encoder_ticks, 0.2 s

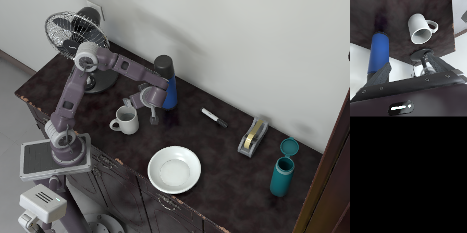R joints -25 27 -37 102 51 88 -137, 401 125 200, -21 65 -73, -95 -31 1, 110. Camera 454 -939 1556, 3 57 -82, 99 -15 -6
1769,2350,1631,3205,2633,3049,488,110

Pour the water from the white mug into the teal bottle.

1857,2484,1720,3088,2603,3164,347,110
